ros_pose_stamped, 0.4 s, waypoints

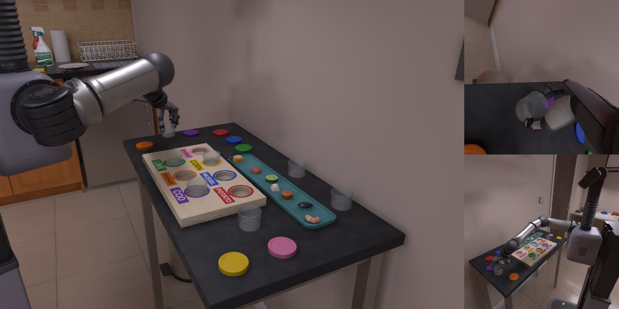R 542 199 907, 0 0 -100, 96 29 0, 43, tips 13 11 105, 20 68 106, 5 66 105, -8 34 51. Base. Camera -124 -900 1336, 61 69 -40, 74 -67 -2
pose: {position: {x: 0.5417, y: 0.1993, z: 0.9071}, orientation: {x: -0.594, y: -0.804, z: 0.000, w: 0.000}}
gripper: {position: 0.0432}
thumb: {thumb_x: 0.0129, thumb_y: 0.0114, thumb_z: 0.1046}
index: {index_x: 0.0197, index_y: 0.0680, index_z: 0.1056}
middle: {middle_x: 0.0052, middle_y: 0.0665, middle_z: 0.1053}
ring: {ring_x: -0.0084, ring_y: 0.0338, ring_z: 0.0514}
base: {forward: 0.0000, left: 0.0000, turn_left: 0.000}

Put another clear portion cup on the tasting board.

pose: {position: {x: 0.5318, y: 0.1144, z: 0.9369}, orientation: {x: -0.594, y: -0.805, z: 0.000, w: 0.000}}
gripper: {position: 0.0282}
thumb: {thumb_x: 0.0136, thumb_y: 0.0229, thumb_z: 0.1035}
index: {index_x: 0.0191, index_y: 0.0613, index_z: 0.1051}
middle: {middle_x: 0.0052, middle_y: 0.0608, middle_z: 0.1042}
ring: {ring_x: -0.0084, ring_y: 0.0338, ring_z: 0.0491}
base: {forward: -0.0001, left: 0.0000, turn_left: 0.000}
